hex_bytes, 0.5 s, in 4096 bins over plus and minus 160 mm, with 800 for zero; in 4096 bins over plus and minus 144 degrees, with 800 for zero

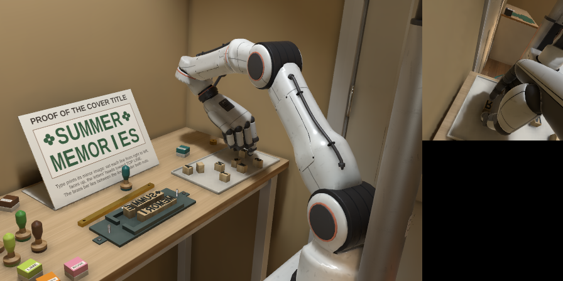R 125 536 1284, 24 95 19, 71 -4 -70, 19, tips 21 38 176, 21 95 178, 9 62 105, -14 57 94, -30 55 84. Base. Camera 571, 2 37 93, 100 -5 0

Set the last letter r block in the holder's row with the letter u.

7EF7FD831800800800E267FE8098077FF7FB8088007FD7FA7F87F480B7F8801808800800800
